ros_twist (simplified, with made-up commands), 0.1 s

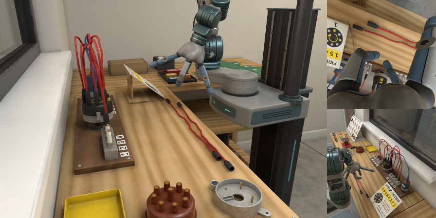R 338 -6 990, 38 -12 -92, 51 86 10, 19, tips 0 -18 157, 124 0 138, 0 19 158, -124 0 138. Base. Camera 755 963 1283, -32 -88 -36, -94 34 -2

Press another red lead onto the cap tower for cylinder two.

twist: {linear: {x: -0.016, y: -0.160, z: -0.041}, angular: {x: 0.17, y: 0.15, z: -1.08}}
gripper: {position: 0.019}
thumb: {thumb_x: 0.000, thumb_y: 0.000, thumb_z: 0.000}
index: {index_x: 0.000, index_y: 0.000, index_z: 0.000}
middle: {middle_x: 0.000, middle_y: 0.000, middle_z: 0.000}
ring: {ring_x: 0.000, ring_y: 0.000, ring_z: 0.000}
cmd_vel: {linear: {x: 0.000, y: 0.000}, angular: {z: 0.00}}
